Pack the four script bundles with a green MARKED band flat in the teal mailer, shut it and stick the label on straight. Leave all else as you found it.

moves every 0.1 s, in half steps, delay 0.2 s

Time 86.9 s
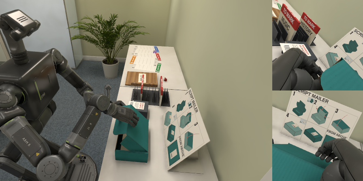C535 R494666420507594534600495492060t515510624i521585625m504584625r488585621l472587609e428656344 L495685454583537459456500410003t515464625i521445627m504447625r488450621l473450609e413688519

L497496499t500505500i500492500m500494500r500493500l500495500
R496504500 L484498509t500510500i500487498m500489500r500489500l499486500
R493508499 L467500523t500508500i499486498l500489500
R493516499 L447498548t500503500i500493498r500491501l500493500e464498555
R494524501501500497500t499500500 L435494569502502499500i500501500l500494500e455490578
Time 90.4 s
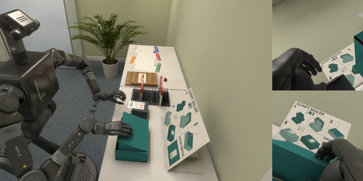C535 R490689421550581530586450493057t515510625i521580625m504584625r488585621l473580609e404676340 L484696495588527461478596517024t515472625i521434625m504434625r488433622l473431609e401658565

Rt500502500
R495498498500500504500t500501500m500499500 L505502497
R483492498502500515500t500501500m500501500r500501500 L516510496
R471490498502500520500t500499500i500501500l500501500 L531516494t500498500m500501500r500502500l500502500
R465494499502500515500i500502500m500501500r500501500l500502500 L542518493t500493498i500503499m500502499
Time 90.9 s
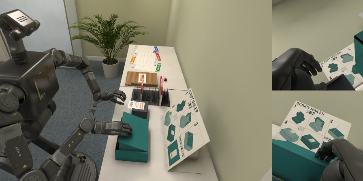C535 R489689421547583530588453493059t515509625i521581625m504586626r488586621l473580609e405675340 L486697495588527461478596517024t515472625i521434625m504434625r488433622l473431609e401659565

R466504501t500497500i500503500m500501500r500502500l500502500e492500493 L543512492t500495500i500504500m500505500r500505500l500505500
R473518501501500497500t500496500i500503500m500501500r500502500l500502500e481508495 L539504492t500496500r500505500l500505500
R480530502501500493500t500498500l500503500 L529500495i500503501m500504501r500505500l500505500
R485538502500500491500 Lt500497500i500504500m500505500r500505500l500505500
R488538500500500491500 Lt500496500i500505500m500506500r500505500l500505500
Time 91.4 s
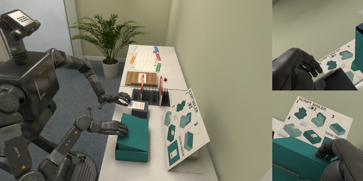C535 R483691421544584531590456493067t515506625i521585625m504591626r488591621l473584609e402675338 L495700494588527461478596517013t515466624i521438625m504439626r488439622l473437609e406663560

R491534500m500496499l500499500 Lt500496500i500506500m500506500r500505500l500505500
R493528499r500498500l500499500 Lt500496500i500505500m500506500r500506500l500505500
R497522499m500496500 L499498498t500496500i500506500m500505500r500505500l500505500
R499516498m500496500 Lt500496500i500505500
R499512498r500498500 Lt500498500i500502500r500503500l500503500
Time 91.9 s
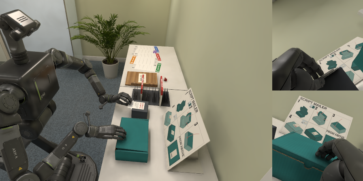C535 R481698421547583531588452493066t515506624i521585625m504590625r488591621l473584609e397679339 L496700494588527461478596517000t515461625i521446626m504447626r488448622l473445609e406663560

R500508500m500496500 Lt500494498i500504498m501503498r500504500l500505500
Lt501488495i499506497m501504497
Lt501485494i499507496m500505497r500503499
Lr501504498
Li500508497m500505498
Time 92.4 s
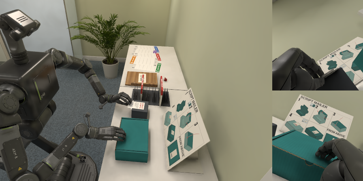C535 R481700421547583530588452493066t515506624i521585625m504589625r488590621l473584609e396679340 L496700494588527461478596517000t515460624i521447625m504448625r487451622l473451609e406663560

R499498498t500502500i500497500m499495500r500495501l500495500 L499498498
R499488498t500505500i500495500r500494501l500493500 L496488500
R501474497i500495500m500495500l500493500 L493476499e500482512
R513454490498494501500t500504500i500495500m500495500r500495500l500493500 L488462500
R525440479496486500500t500504500i500495500m500495500r500495500l500494500e539450464 L485448502
R551446460491472500500t500504500i500495500m500495500r500495500l500494500e544420440 L488428500
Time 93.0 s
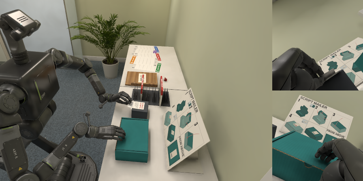C535 R481695421546583531588453494055t515511625i521579625m504583625r488584622l473575609e398677338 L495696494588527461478596517000t515459624i522448625m504449626r488454621l473451609e406660562

R571460444488460500500t500504500i500495500m500495500r500495500l500495500e546396431 L490414490
R586468433487454501500t500504500i500495500m500495500r500495500l500495500 L494424457499500498500
R585470431487454501500t500505500i500495500m500495500r500495500l500495500 L499446425499498498500
R576470439488458500500t500505500i500495500m500495500r500495500l500496500 L503472400
R566474449491464500500t500505500i500495500m500495500r500494500l500496500 L507486390500498500500
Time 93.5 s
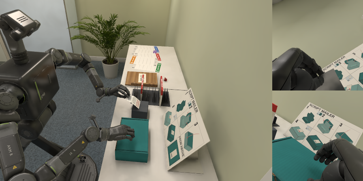C535 R497686409535587535585455527041t515517625i521571625m504575625r488576622l473567609e409653324 L493680487588527462478596517000t515459624i522448625m504449626r488454621l473451609e405655566

R548480464495474498500t500505500i500495500m500495500r500494500l500496500 L506494384500498500500e542560435
R534482471497484499500t500505500i500495500m500495500r500494500l500496500 L507496381500496500500e545560424
R515490482497494499500t500505500i500495500m500495500r500494500l500496500 L507496381
R507492492t500505500i500495500m500495500r500494500 L507496381500496500500
Rt500506500i500495500m500495500r500494500 L507496381
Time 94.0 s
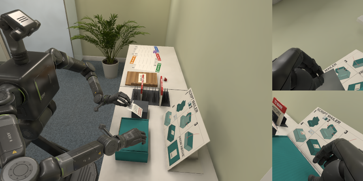C535 R508682400529588537577456545025t515525625i521563625m504567625r488566622l473560609e419629322 L495678459589527464477596516000t515459624i522448625m504449626r488454621l473451609e414669549

Rt500506500i500495500m500495500r500494500 L505496382500496500500
Rt500506500i500496500m500495500r500494500 L504496392e531534404
Rt500506500m500495500 L503496404500498500500e529524413
Rt500506500m500496500 L503496427
Rt500504499i500498500m500499500 L502498451500498500500
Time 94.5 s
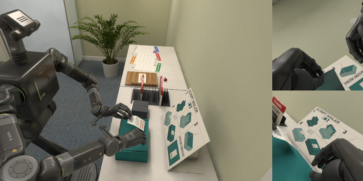C535 R508682400529589536578456545009t515534625i521556626m504559625r488557622l473559609e419630322 L497678431590527467477596516000t515459624i522448625m504449626r488454621l473451609e422680526

Rt499502500i500500499m500499500 L501496477
Ri500500499m500499500
Ri500501500
hold
R498498501
hold
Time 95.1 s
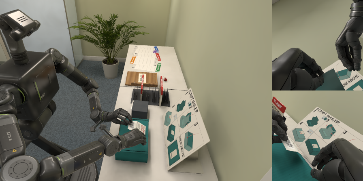C535 R508682400529589537578456545003t515537625i521556625m504556625r488557622l473559609e419630322 L497677424591527468477596516000t515459624i522448625m504449626r488454621l473451609e423682519

hold
L496498505
L494498506
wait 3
L495510503
L490522503t502488496m501505497
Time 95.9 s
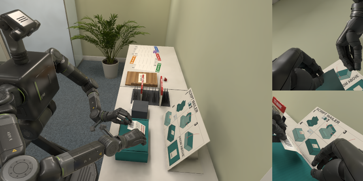C535 R508682399529589536578456545003t515537625i521556625m504556625r488557622l473559609e419630322 L497677425591527467477596516000t515459624i522448625m504449626r488454621l473451609e423682520

L484536504501500502500
L481540504500500504500
L481540504501500513500
L483536503500500521500
L488528502502500524500
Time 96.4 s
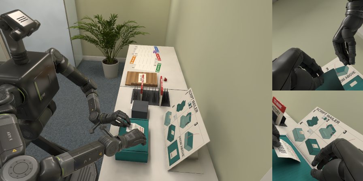C535 R508682399529589536578456545003t515537625i521556625m504556625r488557622l473559609e419630322 L494685425590529468475596516000t516459624i522447625m504449625r488454621l473451609e420684520

L489526501503500526500
L492518502501500522500e498500505
L495514503500500516500
L498506501500500509500
hold
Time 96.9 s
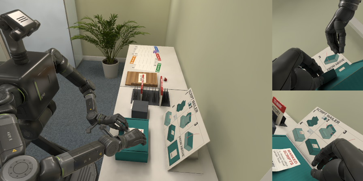C535 R508682400529589537578456545003t515537625i521556625m504556625r488557622l473559609e419630322 L492693425583546468457589517000t516459624i522447625m504449625r488454621l473451609e418685521

L498498501
hold
hold
R502500512
R507504524
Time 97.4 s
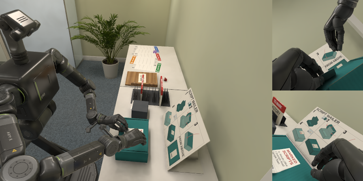C535 R508682400529589536578456545003t515537625i521556625m504556625r488557622l473559609e419630322 L491693425581549468455587517000t516459624i522447625m504449625r488454621l473451609e418685521

R513512543
R521518557500498500500
R527520572
R529522580
R526524575
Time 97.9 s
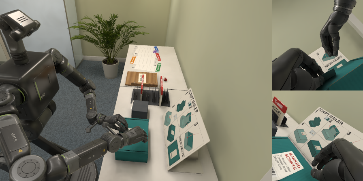C535 R512685408528588537577456546003t515537625i521556625m504556625r488557622l473559609e425636329 L491693425581549468455587517000t516459624i522447625m504449625r488454621l473451609e418685521

R520522560
R513522539 Lm500504499r500502499
R506526519
R501526506
R499522503
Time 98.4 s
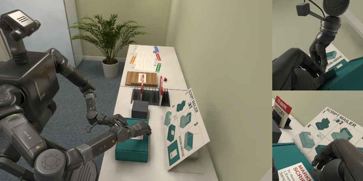C535 R517691423528589537577456546003t515537625i521556625m504556625r488557622l473559609e431645339 L492693425581549468455587517000t516459624i522447625m504449626r488454621l473451609e418685521

R498512501
R498510501t500499500
Lm500504498r501503498
Rt499496501
Rt499495501
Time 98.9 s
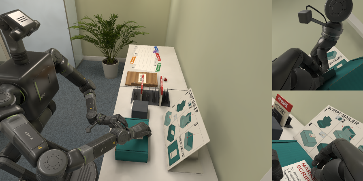C535 R517694423529588537577456546000t516541624i521556625m504556625r488557622l473559609e431646340 L491693425581549468455587517000t516459624i522447625m504449626r488454621l473451609e418685521

R492506502t499494501
R481506504t499494502
R472506504t499493502e485514490
R467506503t500491503
R464506502t500490503
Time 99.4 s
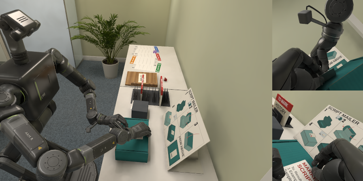C535 R516695423529588537577456546000t515542623i521556625m504556625r488557622l473559609e429648339 L492693425581549468455587517000t516459624i522447625m504449626r488454621l473451609e418685521

R464506502t500489503
R465506504t500488503
R467506503t500487503
R471506502t500487503 Lt500488496
Rt500487503
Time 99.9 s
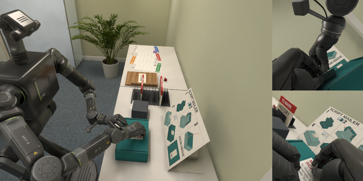C535 R509694424529588537577455546000t515541623i521556625m504556625r488557622l473559609e424652336 L492693425581549468455587517000t516459624i522447625m504449626r488454621l473451609e418685521

Rt500487503
Rt500486503
hold
Rt500486503 Lt500491497i499506498m501503499
Rt500486503 L498496501t500497499i500502499m500501499r500501500
L498494501t500501500i500499500m500499500r500499500l500499500
Rt500485503 L501492502t500501500i500499500r500498500l500498500
L500492500t500502500i500498500m500498500r500498500l500497500
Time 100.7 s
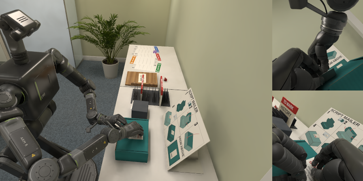C535 R507694424529588537577455546002t515539624i521556625m504556625r488557622l473559609e424653336 L492693425581549468455587517000t516460624i522447625m504449626r488454621l473451609e418685521

L500492500t500502500i500497500m500497500r500497500l500497500
L497492499t500505500i500494500m500493500r500492500l499493500
Rt500486502 L496492500t500508499i500493500m500490500r500490500l499489500
L494494501t500508499r500492500l500491500
L492496502m500496500r500492501l500493500
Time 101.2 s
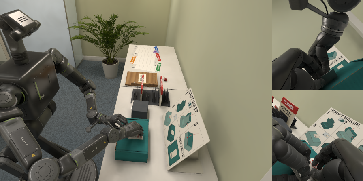C535 R507694424529588537577455546003t515538624i521556625m504556625r488557622l473559609e423653336 L492692425581549468455587517009t515466625i522442625m504443626r488447620l472445609e419685521

Ll500496500
L490498503t500499499
L490498503t500498499
L489498501t500497499
L488496502
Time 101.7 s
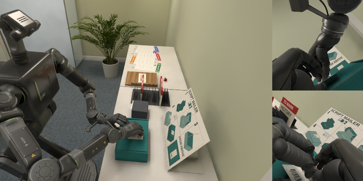C535 R507694424529588537577455546004t516537624i521556625m504556625r488557622l473559609e423653336 L491692425582548468455587517021t515474624i522438625m504437626r488437621l472435609e418685521

Rt499488503 L485496502t500496500
Rt499489502 L483496503t500496500
Rt498490502 L477494504t501495500
L474492503
Rt497491502 L476490502t501495499
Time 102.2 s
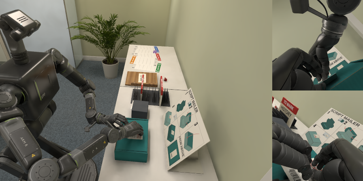C535 R506694424529588537577455546005t516536625i521556625m504556625r488557622l473559609e423652336 L490692425582548468455587517019t514472625i522438625m504437626r488437621l472435609e417685521

Rt496493502 Lt500498500
R499512498
Rt496493501 Lt500501500
Rt496493501
Rt496493501 L503500501
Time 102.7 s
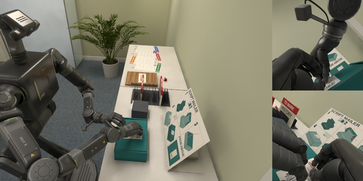C535 R506694424529588537577455546005t516536625i521556625m504556625r488557622l473559609e423653336 L486691426581548468455587517016t515468624i522438625m504437626r488437621l472435609e416686522

Rt495494501 L503500501
L504502500
Rt495494500 L506502499
Rt495495500
hold
hold
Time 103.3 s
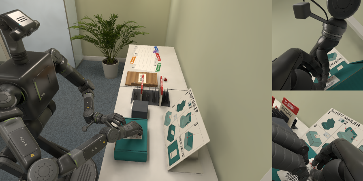C535 R506694424529588537577455546004t516537624i521556625m504556625r488557622l473559609e423653336 L487691425581548468455587517016t515469624i522438625m504437626r488437621l472435609e416686522

Rt495495501 L499498503t500501500i499499500l500499500
L492494509t500506500i499493500m500494500r500494500l500494500
L483488519t500512500i500488500m500488500r500490500l500489500
Rt495495501 L470480533r500490500l500490500
R499508498 L462474551t500501500i501500500m500500499r500499500l500499500e483486555
R484508500t496496501 L466470574496500500500t500502500i500498500m500498500r500497500l500498500e479474576
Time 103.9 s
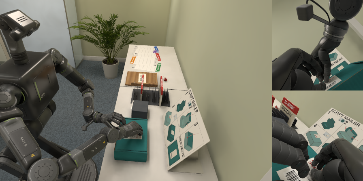C535 R506694424529588538577455546003t515537624i521556625m504556625r488557622l473559609e423653336 L485690428581549468455587517033t515477624i521429625m504429626r488430621l472427609e414685525

R467508503 L477470593492500502500t500507500i500492500m500493500r500492500l500493500
R458508503 L489470603489500504500t500514500i499486500m500486500r500487500l500486500
R458506503 L493472605489502504500t500515500i500486500m500486500r500486500l500487499
R460506502t501492502 L496472608488500502500i500491500r500490500e468436594
R463506503t502491503 L497472605488500502500l500497499e470428588
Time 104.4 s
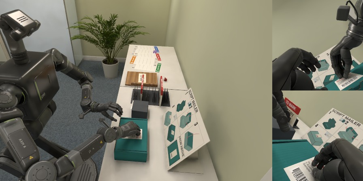C535 R501695425529588537577455546000t511541623i521556625m504556625r488557622l473559609e419656334 L479683448580548465453587513056t515488624i521417626m504418625r488418622l472414610e407676547

R464506502 L499476595489500504500
R464506502t502491503 L500478581490500503500
R475506500t502491502 L499484560494500501500
Rt502490502 L499488539496500500500
R495506498 L499494519
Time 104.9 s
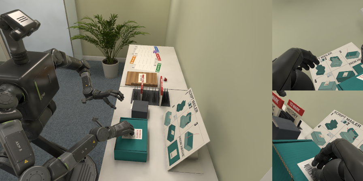C535 R492695425529588537577455546001t514540624i521556625m504556625r488557622l473559609e414659332 L478677471579547460451587505069t515496624i521411626m504411625r488410622l472409608e400660564

Rt501490502 L501498506
hold
Rt501490502
hold
R497506499
L499498498
hold
Rt501491502
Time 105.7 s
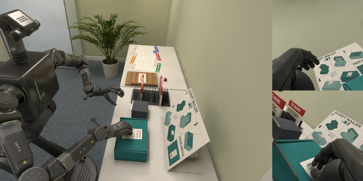C535 R492695426529588537577455546003t515538624i521556625m504556625r488557622l473559609e414659332 L478676474579547460451587504070t515496624i521411626m504411625r488410622l472409608e399658566

L499498498
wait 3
R497494499t501484502i500506500m500506500r500506500l500506500
R496478498t501486502i500503500m500503500r500503500l500503500
R492454486498502501500t501482501i500508500m500507500r500507500l500507500
R486434471500504500500t500485499i500511500m500511500r500509499l500510500
R474436446500510500500t499491499i500515500m500515500r500514500l499515500e472458454
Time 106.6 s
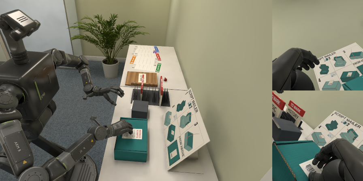C535 R491691425529589536577456546022t516524626i521561625m504561625r488561622l473563609e415657330 L478676474579547460450587504070t515496624i521411626m504411625r488410622l472409608e399658566

R466450423500514500500t499492499i500517500m500517500r500516500l500515500
R460462408500516500500t499491499i500517500m500516500r500513501l500517500
R457466407501516502500t499490500i500513500m500514500r500514500l500513499
R458464409501516502500t500493500i500508500r500510499
R459466411500516500500i500503500
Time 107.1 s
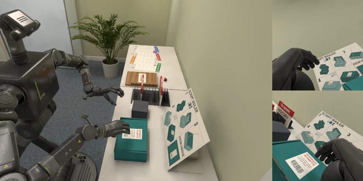C535 R483679407533588533582456537063t515508624i521586625m504586625r488583622l473589609e402647317 L478676474579547460451587504070t515496624i521411626m504411625r488410622l472409608e399658566

R462468416500516500500l500501500
R466470423500514500500r500501500
R475476440500512500500
R485484460500508500500
R492492482
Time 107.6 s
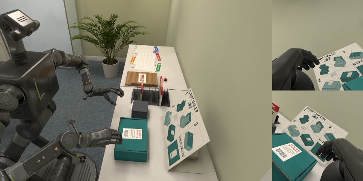C535 R475671387537588529586456526070t515504625i521589625m504589625r488590621l472592608e384634308 L478676474579546460451587504070t515496624i521411626m504411625r488410622l472409608e399658566

hold
hold
hold
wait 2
R503500501
hold
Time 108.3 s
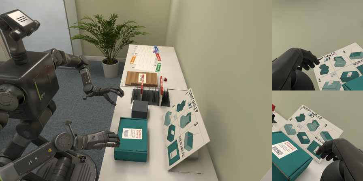C535 R474670384537588528586456524070t515504625i521589625m504589625r488590621l473591608e382632307 L478676474579547460451587504070t515496624i521411626m504411625r488410622l472409608e399658566

hold
hold
hold
hold
hold
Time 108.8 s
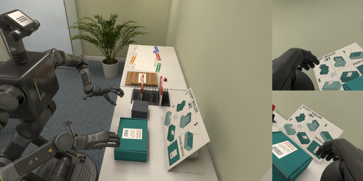C535 R474670384537588528586456524070t515504625i521589625m504589625r488590621l473591608e382632307 L478676474579547460451587504070t515496624i521411626m504411625r488410622l472409608e399658566

hold
hold
hold
hold
hold
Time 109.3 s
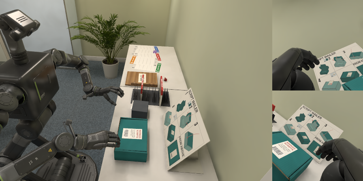C535 R474670384537588528586456524070t515504625i521589625m504589625r488590621l473591608e382632307 L478676474579547460451587504070t515496624i521411626m504411625r488410622l472409608e399658566

done
